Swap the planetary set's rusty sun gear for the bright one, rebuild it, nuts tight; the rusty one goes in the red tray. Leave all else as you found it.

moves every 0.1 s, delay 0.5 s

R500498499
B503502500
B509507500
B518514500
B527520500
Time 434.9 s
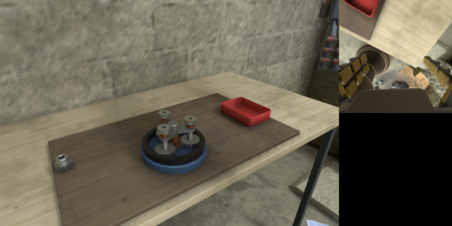C528 R615549408501600499547500588132e634402341

B535526501
B539529501
B541531501
B541531500
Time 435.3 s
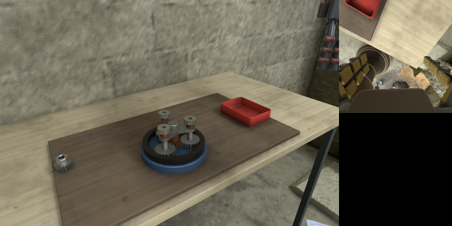C528 R612549407500600499547501588132e630402341

B538529500
B533524500
B525519501
B517512501
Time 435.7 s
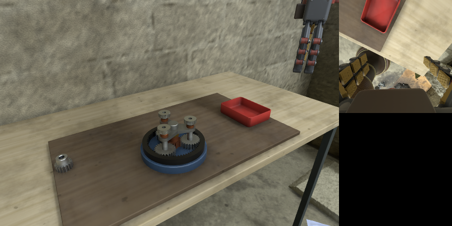C528 R592550404501600499547500589132e611402338

hold
hold
hold
R501499499
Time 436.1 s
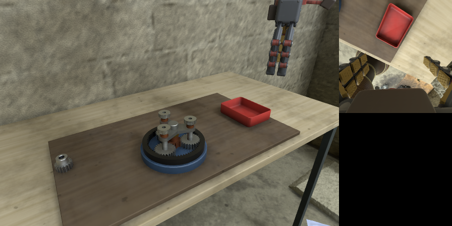C528 R575549402501600499547500588132e595402335

hold
hold
hold
hold
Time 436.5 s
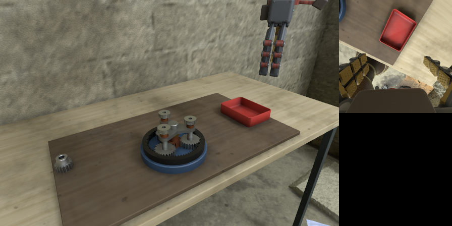C528 R574549402501600499547500589132e593402335

R501497499500503500460
R499490498501519500460
R496481497501537501460
R489470492501548501500
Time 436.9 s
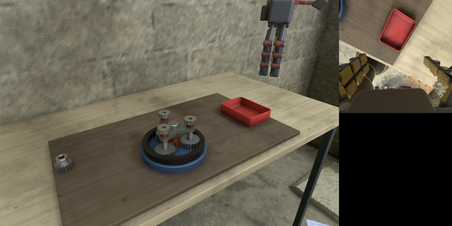C528 R574550401501600499546500589132e593402335

R480464487500549501500
R467466480499549500460
R457473475499549501460
R451483471499550501460
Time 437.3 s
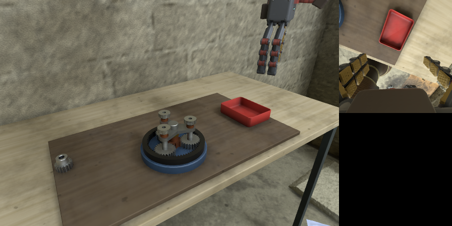C528 R573546401500600500567500574132e593400332

R449490470499550501460
R449497470499549501460
R449501470499549501460
R449505469499550501461
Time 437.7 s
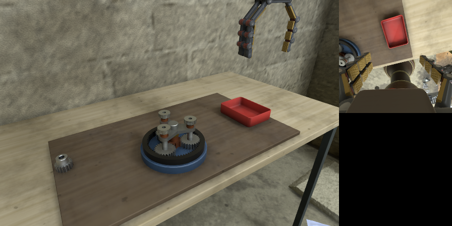C528 R559533393500600501600500506104e591395322

R448508470499550502500
R449512470499550502500
R451516471499550501500
R456520474499550501500
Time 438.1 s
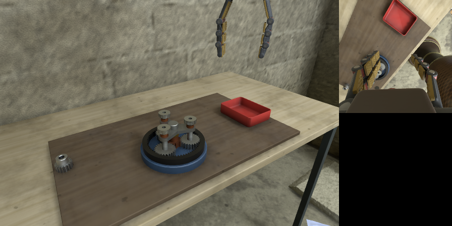C528 R541532383501600501586500448072e584394317

R462523478500550501500
R475522484500550502500
R486518491500547502500
R496510496499531502500
